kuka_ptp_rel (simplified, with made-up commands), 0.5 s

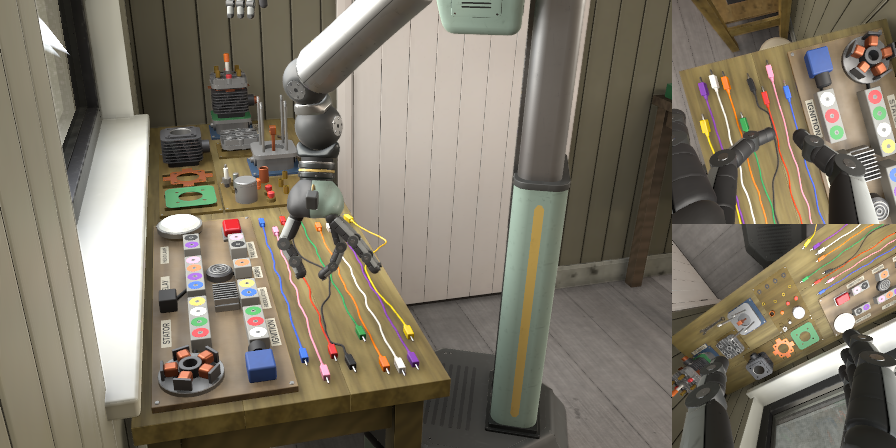R joints 127 -2 -118 79 -69 42 80, 546 40 454, 0 0 -100, 0 100 0, 126, tips 0 -75 145, 23 74 147, 0 74 147, -23 74 147. L joints 45 95 -87 112 -57 -32 -67, 255 608 125, -4 37 -93, 99 12 1, 19, tips 0 19 145, 23 -103 129, 0 -18 146, -23 -103 129. Torso joints 910. Base. Camera -33 1587 686, 22 -88 -43, -97 -24 -1

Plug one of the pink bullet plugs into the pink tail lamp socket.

R: PTP_REL {A1 -0.02, A2 0.11, A3 -0.02, A4 0.06, A5 0.03, A6 -0.03, A7 -0.04}
L: PTP_REL {A1 -3.19, A2 -2.07, A3 -2.66, A4 -16.93, A5 7.28, A6 13.88, A7 4.82}
L: GRIP(19.7)
